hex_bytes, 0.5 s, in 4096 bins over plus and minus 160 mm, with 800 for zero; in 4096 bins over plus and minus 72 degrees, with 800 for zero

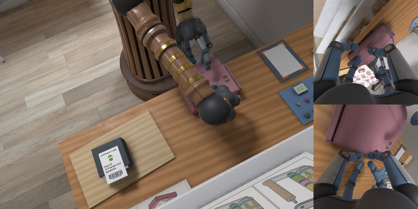R 200 723 263, 30 87 39, 92 -38 12, 24, tips 0 -22 179, 21 1 179, 0 22 179, -22 0 179. L 123 723 446, 28 72 -64, 91 0 41, 36, tips 0 23 175, 43 0 179, 4 -33 179, -85 0 179. Base. Camera 1601, -7 94 34, 100 7 0

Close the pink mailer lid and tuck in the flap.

8078047F3800800800E0680080080080F7FE80180080080080080080087C7FA8928006467F4D17800800800800800800800800800800800800800800800
